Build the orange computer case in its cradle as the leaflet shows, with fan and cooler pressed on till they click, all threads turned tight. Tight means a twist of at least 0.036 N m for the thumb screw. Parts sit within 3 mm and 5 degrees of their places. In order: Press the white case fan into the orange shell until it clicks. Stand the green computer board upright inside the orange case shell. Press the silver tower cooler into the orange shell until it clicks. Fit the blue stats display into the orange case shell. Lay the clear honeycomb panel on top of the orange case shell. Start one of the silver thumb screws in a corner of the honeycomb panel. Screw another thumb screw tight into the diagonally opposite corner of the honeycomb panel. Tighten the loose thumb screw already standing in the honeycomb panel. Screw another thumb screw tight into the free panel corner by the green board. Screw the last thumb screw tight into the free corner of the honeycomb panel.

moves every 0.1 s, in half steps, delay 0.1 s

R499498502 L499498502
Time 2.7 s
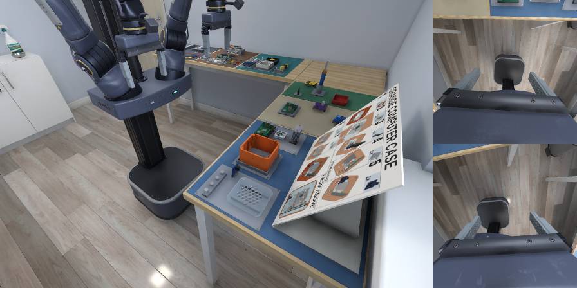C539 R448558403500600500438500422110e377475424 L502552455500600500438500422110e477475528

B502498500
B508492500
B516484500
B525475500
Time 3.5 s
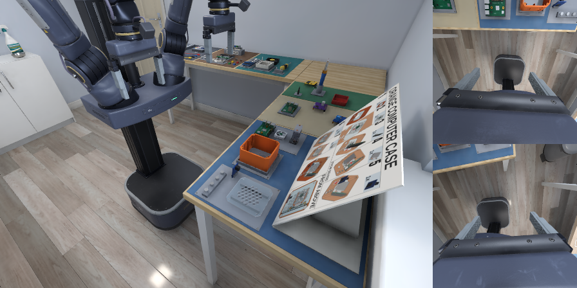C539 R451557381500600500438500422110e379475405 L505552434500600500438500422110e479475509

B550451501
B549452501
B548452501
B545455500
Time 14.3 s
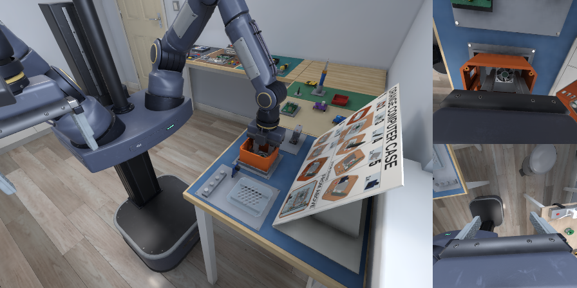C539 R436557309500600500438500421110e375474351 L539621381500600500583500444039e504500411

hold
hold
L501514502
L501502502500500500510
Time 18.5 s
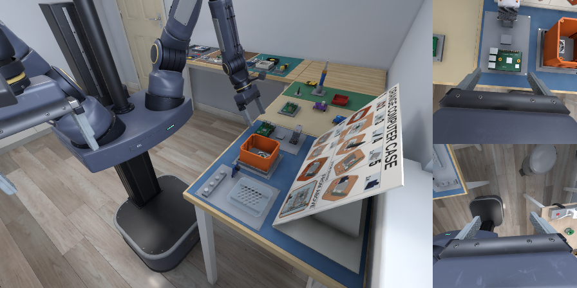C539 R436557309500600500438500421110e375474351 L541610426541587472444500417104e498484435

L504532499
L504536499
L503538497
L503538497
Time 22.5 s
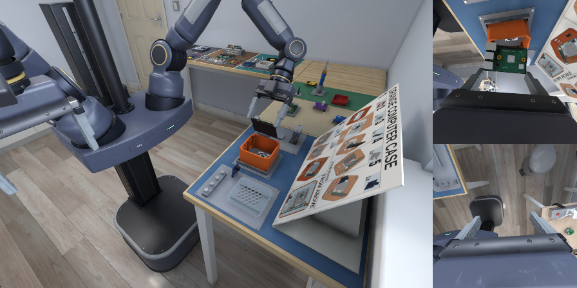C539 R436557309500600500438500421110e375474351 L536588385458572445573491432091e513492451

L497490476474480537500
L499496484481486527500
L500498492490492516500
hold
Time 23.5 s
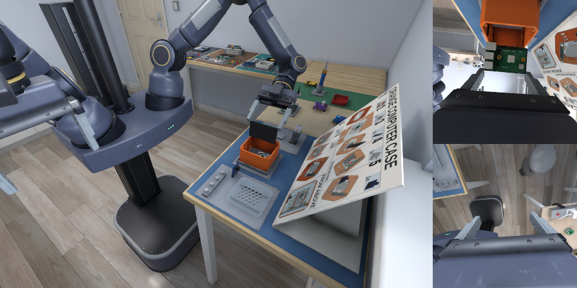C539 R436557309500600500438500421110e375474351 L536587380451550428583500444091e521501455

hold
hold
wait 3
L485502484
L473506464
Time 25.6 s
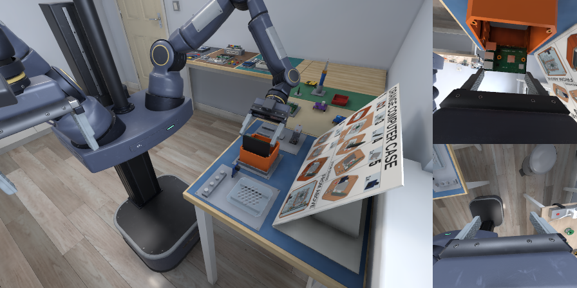C539 R436557309500600500438500421110e375474351 L530595371452550428583501444091e523505450

L500540500
L498536501
L498528501
L499514502
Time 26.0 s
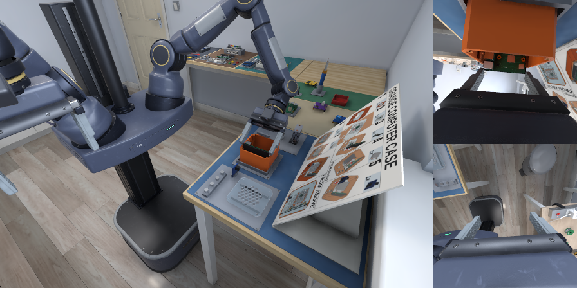C539 R436557309500600500438500421110e375474351 L530603371451550428583501444091e527510448

hold
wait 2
L498498501500500500510
L498498501500500500507
hold
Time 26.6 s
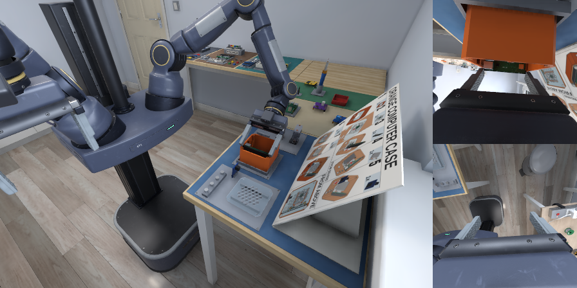C539 R436557309500600500438500421110e375474351 L530604371452550428583501444091e527512448

hold
hold
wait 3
L498490501
L499478502499502498466
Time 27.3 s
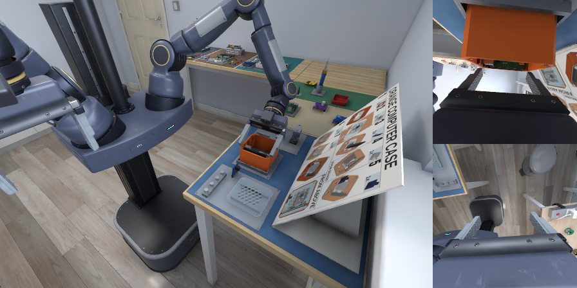C539 R436557309500600500438500421110e375474351 L530604371452550428583501444098e527511448

L507466510504506484500
L517464522507512467500
L529470533511522445500
L538486543515528431500
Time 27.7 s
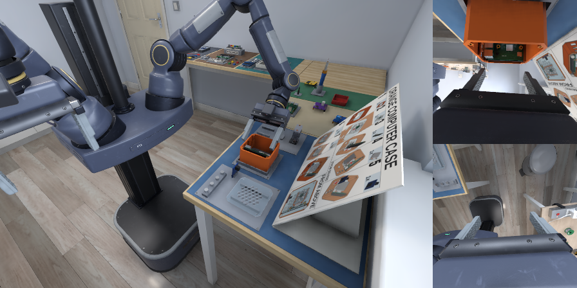C539 R437557309500600500438500421110e375474351 L532599373455557432580493441078e523505449

L546496549518532420500
L548504550518532420500
L553506551517532418500
L555508550517532418500
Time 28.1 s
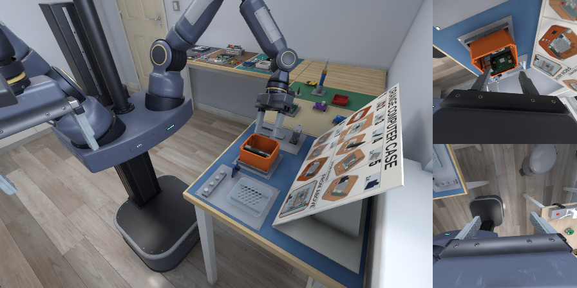C539 R436557309500600500438500421110e375474351 L540598382479582447554464424064e513492450

L552508549517532418500
L554508547519532417500
L554508547519530417500
L554508547517530418500
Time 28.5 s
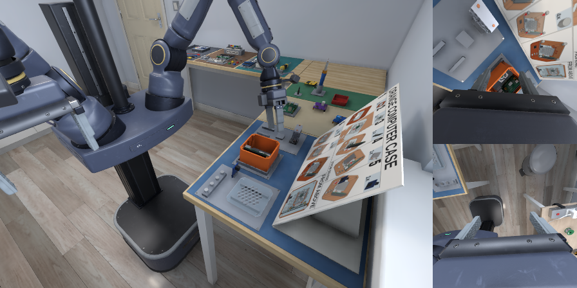C539 R436557309500600500438500421110e375474351 L552599392519589458509456411064e506486452

L554508547517532418500
L553508545517530418500
L547508540516530422500
L539506534513526431500
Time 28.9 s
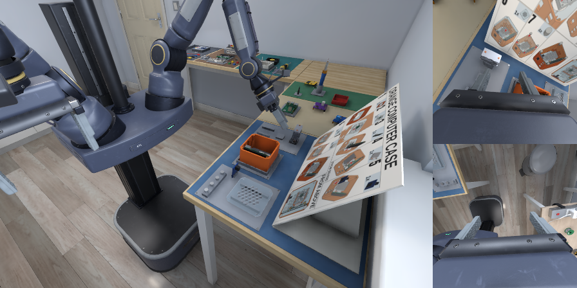C539 R436557309500600500438500421110e375474351 L563601402557571460468474409064e508488450

L529506527509520447500
L518506518506512465500
L509504510503506480500
hold
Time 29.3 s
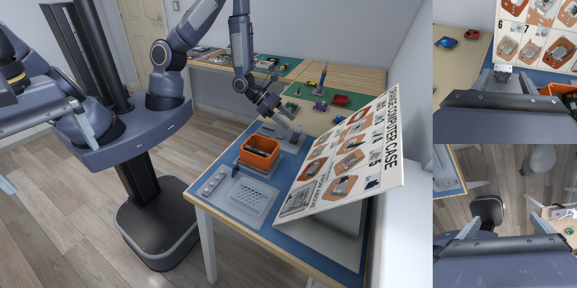C539 R437557309500600500438500421110e375474351 L569603407574549454448498414064e517498446

hold
hold
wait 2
L500498500
hold
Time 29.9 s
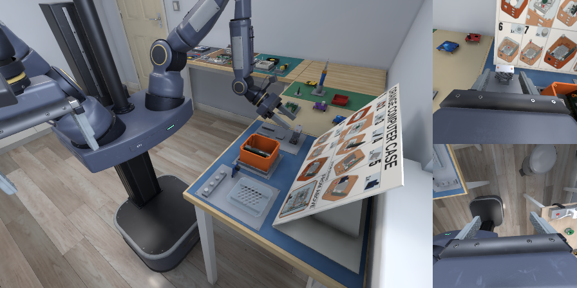C539 R436557309500600500438500421110e375474351 L569604407575547454448500415064e518499446

L500498500
hold
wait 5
L502510499
L507522496
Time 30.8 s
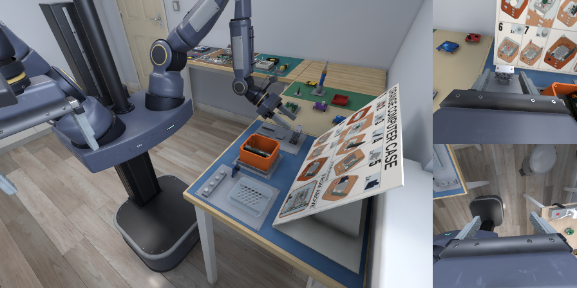C539 R436557309500600500438500421110e375474351 L570604407575547454448499415064e518499446

L510532493
L512534492
L516530491
L520524490
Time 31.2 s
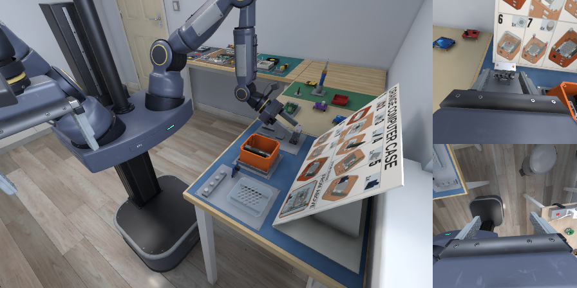C539 R436557309500600500438500421110e375474351 L572610405575547454448499415064e522504443

L519516488
L516512491
hold
hold
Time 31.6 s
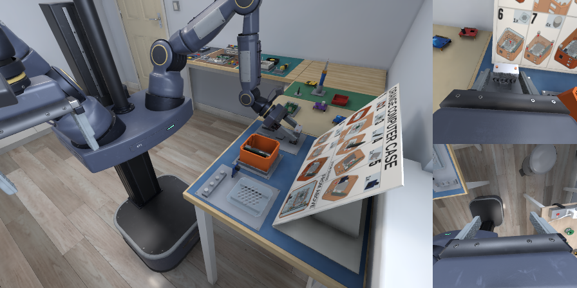C539 R436557309500600500438500421110e375474351 L576614403575547454448499415064e525509441

L498498499
L498498499500500500460
L500498500500500500460
L499498502500500500460
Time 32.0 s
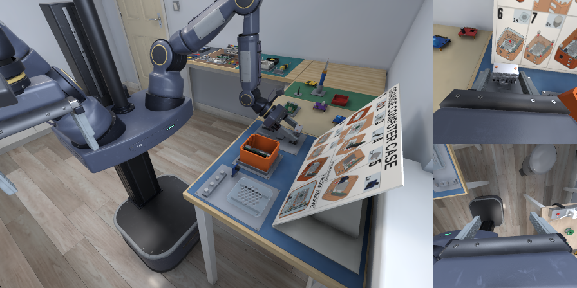C539 R436557309500600500438500421110e375474351 L576614403575547454448499415064e525509441

L499498502500500500460
L498500501500500500460
L498500501500500500490
L498500501500500500490
L498500501500500500490
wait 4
L498492501
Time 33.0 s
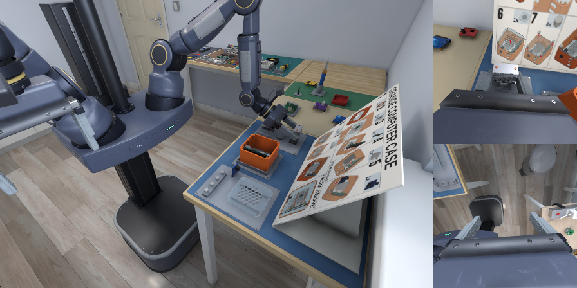C539 R436557309500600500438500421110e375474351 L576614403575547454448500415047e525509441

L498482499499498502500
L490462495491490517500
L480452489484480536500
L468452484477470557500
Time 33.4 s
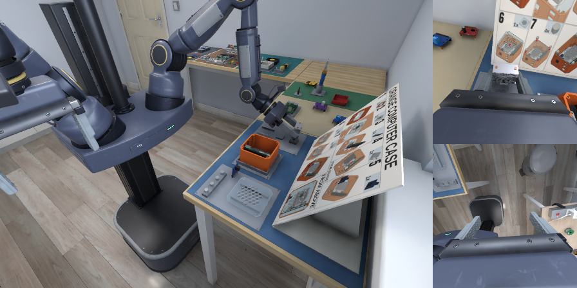C539 R437557309500600500438500421110e375474351 L575609402573551455452492412047e523505442

L458462479474466568500
L453470476474464574500
L451476475479464575500
L450482473482466574500
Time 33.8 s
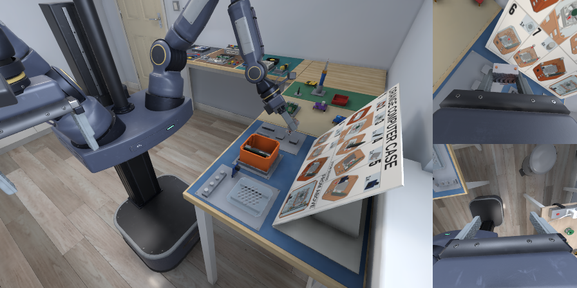C539 R436557309500600500438500421110e375474351 L567602398553575460487461409047e511491450

L447484470484466574500
L443484469487464575500
L438486466491462576500
L435488463496460576500e504508463
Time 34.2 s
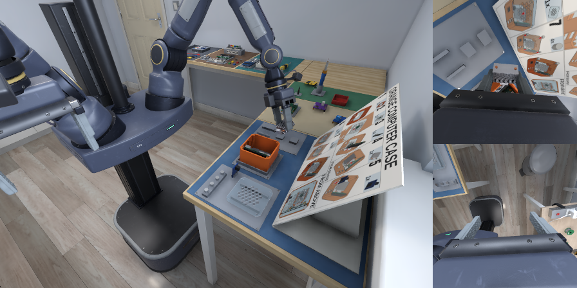C539 R436557309500600500438500421110e375474351 L556599392519590461532456416047e505486447

L434490461500458575500
L437496463504456570500
L439504462506456563500
L453516468507464546500
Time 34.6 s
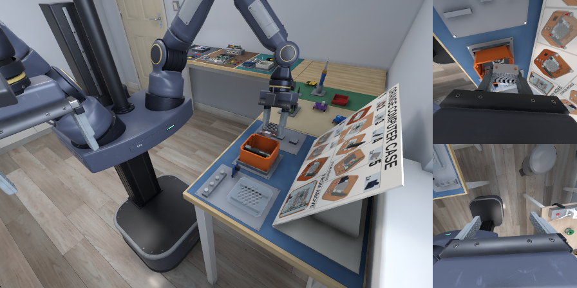C539 R436557309500600500438500421110e375474351 L544598383484591461572484433047e507489439

L469524480506476527500
L486518494502488512500
hold
L501498502500500500500
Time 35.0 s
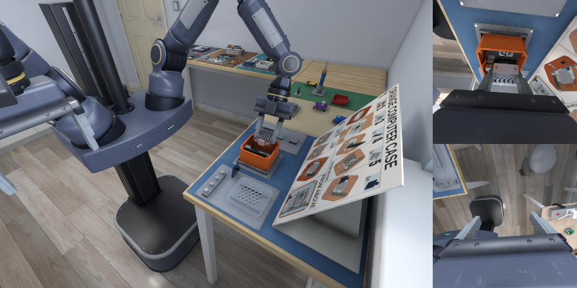C539 R436557309500600500438500421110e375474351 L538602380474588461583500444047e509493434

hold
hold
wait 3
L499510502
L497522503498498501500
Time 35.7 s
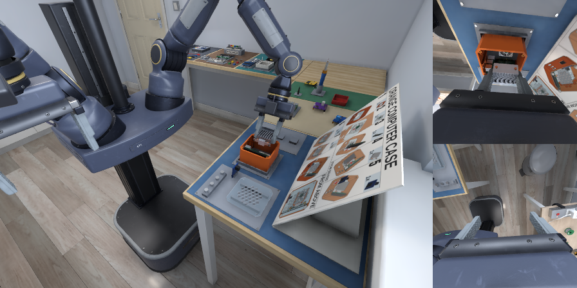C539 R436557309500600500438500421110e375474351 L538601380474588461583500444047e510493434

L496536501
L498546501
L500548500
L498542501
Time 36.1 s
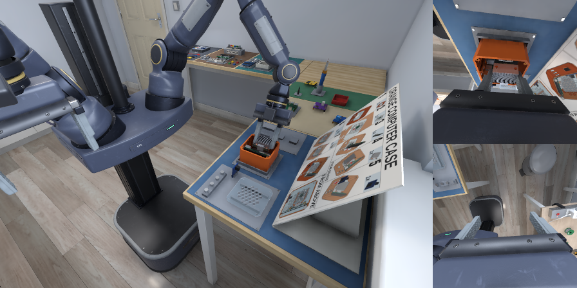C539 R436557309500600500438500421110e375474351 L538608380474588460583500445047e513496432

L498532501
L500520500
L499510496
L496502495
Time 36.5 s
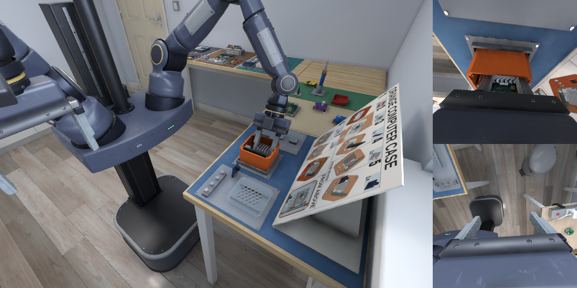C539 R436557309500600500438500421110e375474351 L538616379474588460583500445047e516501431

L494498493
L494498493
hold
hold
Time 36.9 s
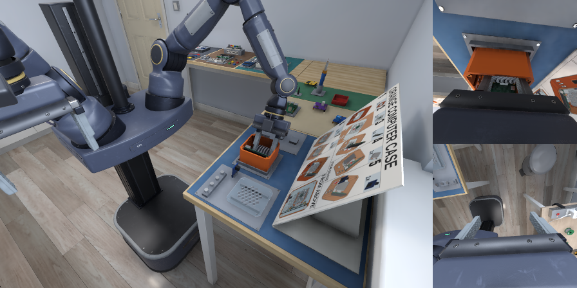C539 R436557309500600500438500421110e375474351 L538616378474588460583500445047e516501430

L494500495
L491502490
L488506487
L487508483
L484510480
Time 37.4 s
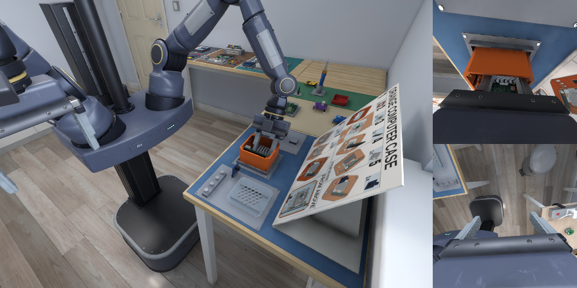C539 R437557309500600500438500421110e375474351 L538616378474588461583500445047e516501429

L480512477
L480514477
hold
L480514477498500501500
hold
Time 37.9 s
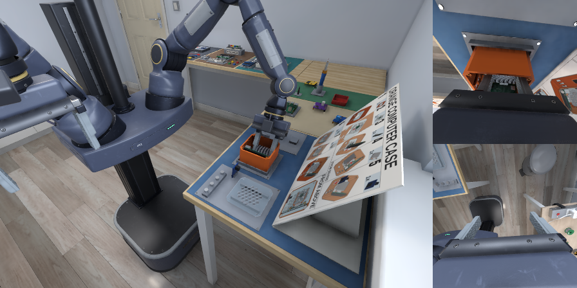C539 R437557309500600500438500421110e375474351 L537616378474589461583500445047e516501429

L483512478
L487510483
L491504490
L495502497
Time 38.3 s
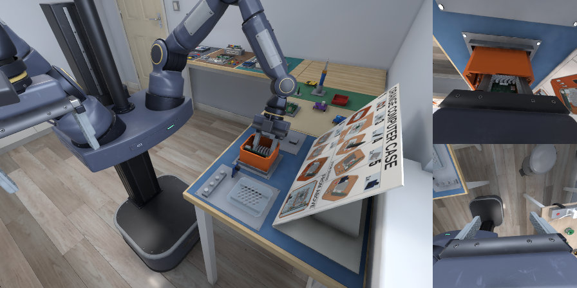C539 R437557309500600500438500421110e375474351 L537616378474589462583500444047e516501428

L498498501498500501510
L496498501498500501504
L496498501
hold
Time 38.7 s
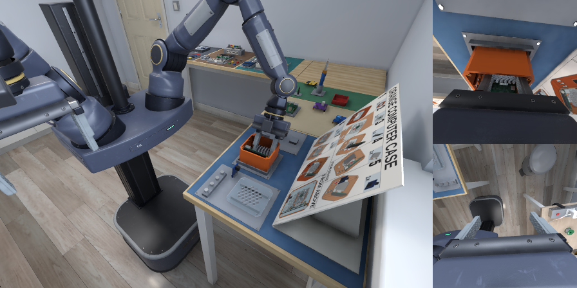C539 R436557309500600500438500422110e375474351 L537616378474589462583500444047e516501429

L498498501
hold
hold
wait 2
L501482502
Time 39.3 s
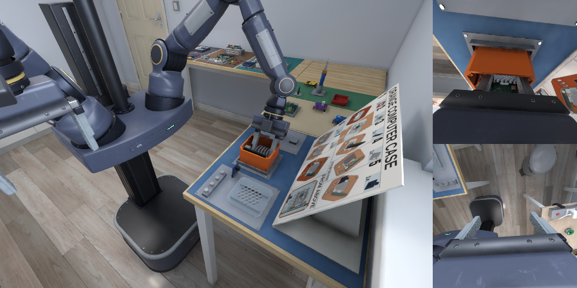C539 R436557309500600500438500421110e375474351 L537616378474588461583500444051e516501430

L501464502
L498444501
L496436499499502498470
L488444493500520494500
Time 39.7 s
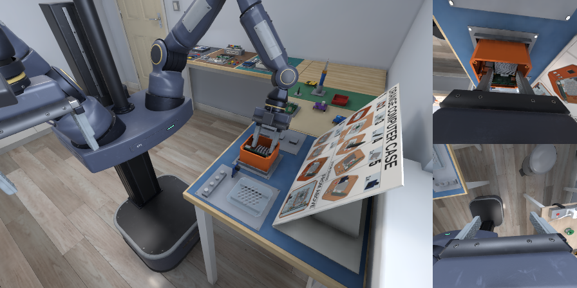C539 R436557309500600500438500421110e375474351 L537608378474588461583500444051e513497431

L479460485503542489500
L467478474505566482500
L459490466505582475500
L454498464504592472500
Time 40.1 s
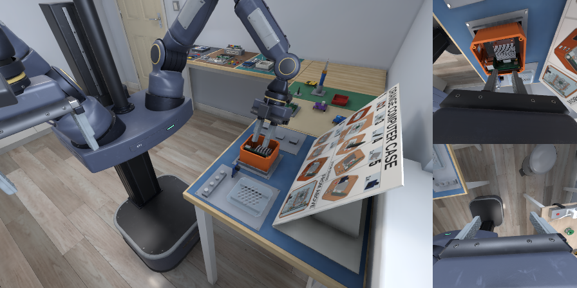C539 R436557309500600500438500421110e375474351 L532601374472592472559494420024e508493429

L456500463504594472500
L458506463506596471500
L461508460506594471500
L464512465507586475500
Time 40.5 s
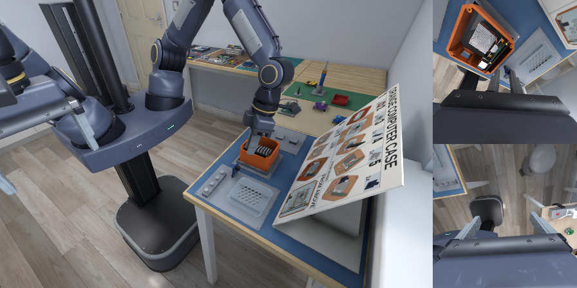C539 R436557309500600500438500421110e375474351 L524602366479598493494492401021e502493420

L470512469506576477500
L476512476503558482500
L485512486501536489500
L493508496500516494500
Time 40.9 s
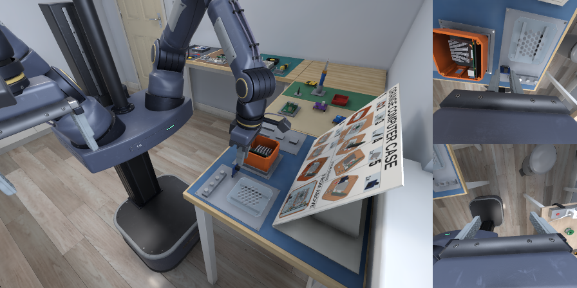C539 R436557309500600500438500421110e375474351 L518605360493600503447499415021e496494411

L498502501499506498500
hold
L501498502
hold
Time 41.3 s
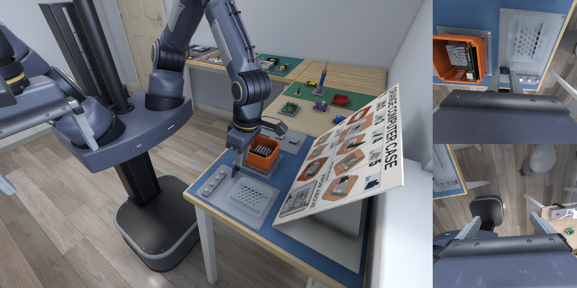C539 R436557309500600500438500421110e375474351 L518605359495600504443500418021e496494410

hold
hold
hold
L499500504
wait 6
L498516501
L496532501
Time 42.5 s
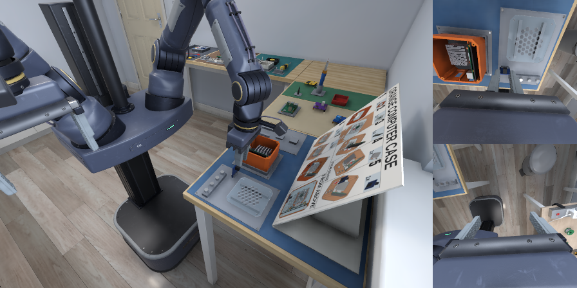C539 R436557309500600500438500421110e375474351 L518605360495600504443500418021e496494410

L497536503
L497526503
L497520505
L499516502
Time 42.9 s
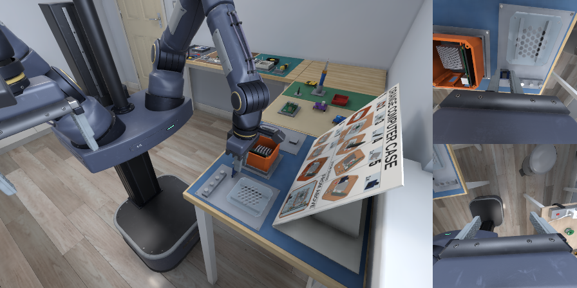C539 R436557309500600500438500421110e375474351 L517612360494600504443500418021e497497407

L499510502
hold
hold
L501498502500500500486
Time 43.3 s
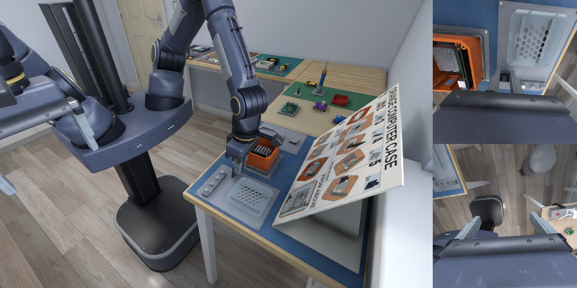C539 R436557309500600500438500421110e375474351 L517614360495600504443500418021e497498406

hold
hold
hold
hold
hold
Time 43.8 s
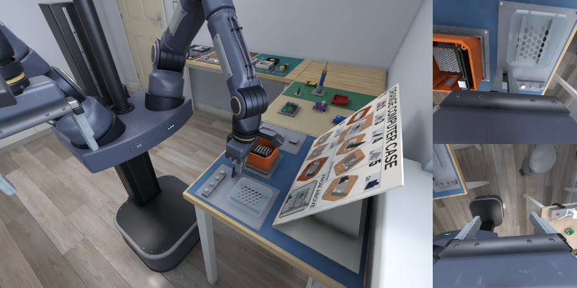C539 R436557309500600500438500421110e375474351 L517614360495600504443500418009e497498406

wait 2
L499486502
L501468502
L502444508
L510428518
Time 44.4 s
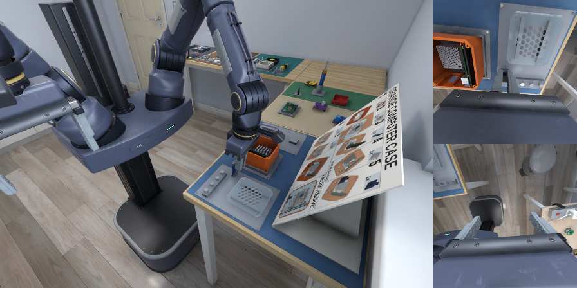C539 R436557309500600500438500421110e375474351 L517610360495600504443500418009e497497408

L521422542499498498500
L532426564497498497500
L542444584496500495500
L546464593496500495500
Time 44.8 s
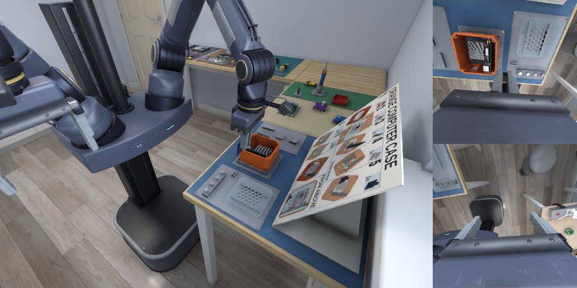C539 R436557309500600500438500421110e375474351 L522595369496600502444500417009e495488419

L546484591
L540498578499500496500
L526508553499500496500
L517510537
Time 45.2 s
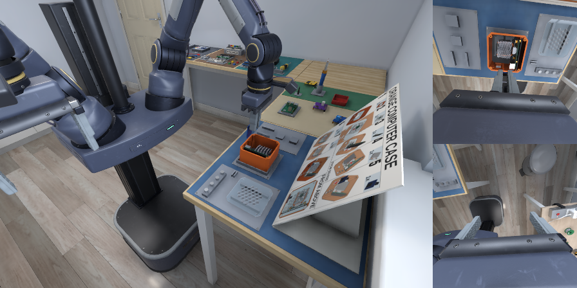C539 R436557309500600500438500421110e375474351 L531593386499600500444500417009e496483432

L508508519
hold
hold
hold
hold
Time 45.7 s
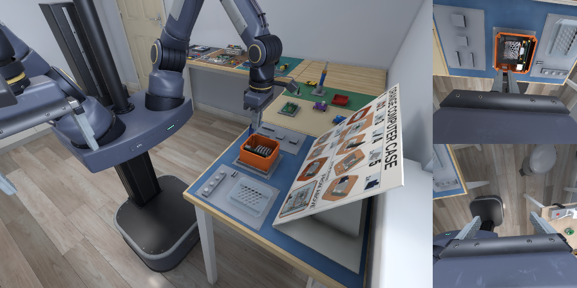C539 R436557309500600500438500421110e375474351 L532594389500600500444500417009e496483434

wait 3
L499508502
L499516502500502500500
L498520501
L498518501
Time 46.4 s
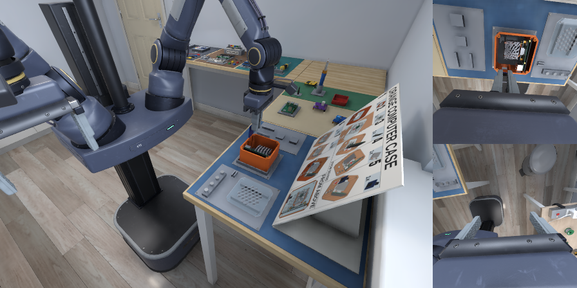C539 R436557309500600500438500421110e375474351 L532596389500600500443500418009e497483434

L499510502
L499506502
L499508502
L499512502
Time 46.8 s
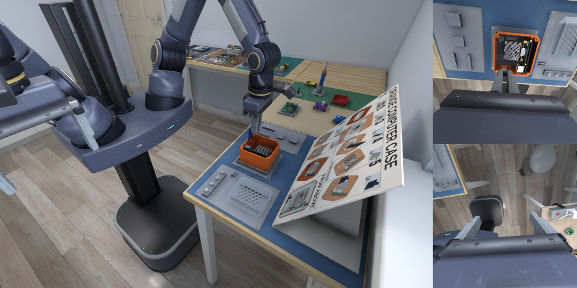C539 R436557309500600500438500421110e375474351 L532599389500600500443500418009e498484432

L499508502
hold
hold
L498512501
L498528501
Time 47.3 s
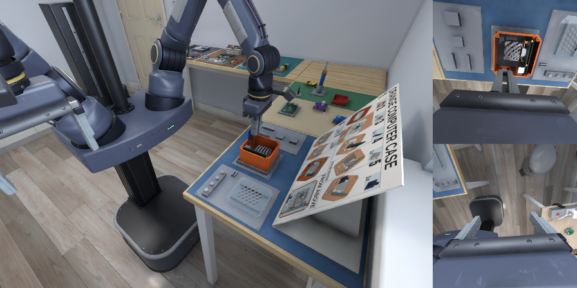C539 R436557309500600500438500421110e375474351 L532600389500600500443500418009e499485431

L501538502
L501536502
L499528502
L499518502
